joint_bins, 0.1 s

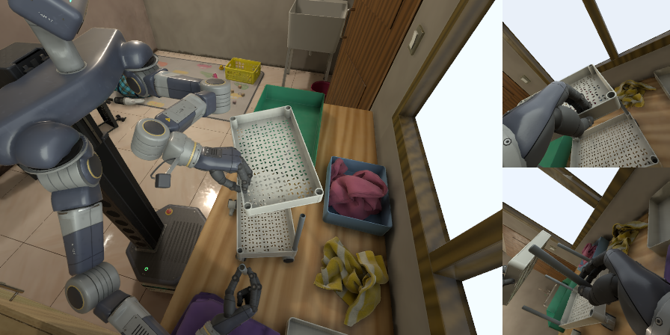R joints 70 46 -58 50 134 -85 -5, 512 -336 154, -4 99 12, 100 4 1, 9, tips 15 36 124, 24 59 125, 5 59 125, -10 43 56, -22 42 51. L joints -24 95 -77 75 28 -111 94, 486 -179 312, 41 -4 -91, -89 -22 -39, 0, tips 14 -39 124, 23 -52 124, 6 -51 124, -10 -43 56, -22 -42 51. Torso joints 572. Base. Camera 547 -509 788, -7 64 -76, 99 12 1

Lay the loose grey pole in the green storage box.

128 128 128 129 128 128 129 0 128 128 128 128 128 128 128 128 128 128 128 128 128 128 128 145 128 131 146 132 127 125 1 128 128 128 128 128 128 128 128 128 128 128 128 128 128 128 127 128 128 128
